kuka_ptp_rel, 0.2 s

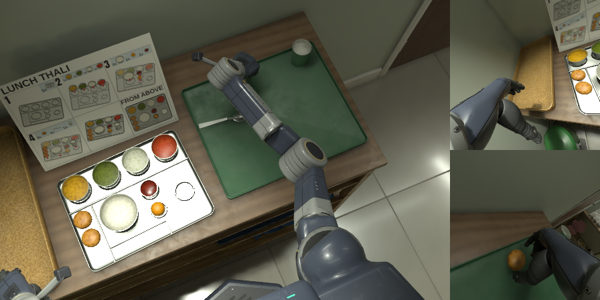R joints 34 64 -52 42 11 -78 71, 645 -471 52, 0 0 -100, 34 -94 0, 41, tips 15 9 124, 15 85 126, 6 43 74, -10 40 66, -21 39 60. L joints 65 60 -60 115 42 -100 38, 469 309 200, 0 0 -100, -97 -24 0, 96, tips 15 12 123, 21 -106 124, 4 -106 125, -13 -107 122, -28 -104 102. Torso joints 600. Base. Camera 121 19 1369, 26 -22 -94, -64 -77 0

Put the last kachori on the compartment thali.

R: PTP_REL {A1 -0.67, A2 -0.92, A3 -0.08, A4 -1.79, A5 -0.60, A6 2.04, A7 0.74}
